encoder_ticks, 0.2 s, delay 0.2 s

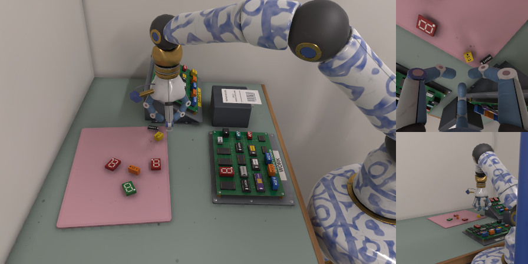R joints -1 46 -39 75 29 69 44, 575 -201 65, -1 0 -100, 12 -99 0, 26, tips 0 -21 133, 18 10 133, -18 11 133. Torso joints 483. Base. Camera 534 484 594, -5 -78 -63, -100 1 6
2033,2576,1605,2898,2377,2836,2546,26,0,-21,133,18,10,133,-18,11,133,483,0,0,2048

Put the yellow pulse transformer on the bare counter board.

2077,2624,1677,2836,2354,2815,2342,26,0,-21,133,18,11,133,-18,11,133,483,0,0,2048
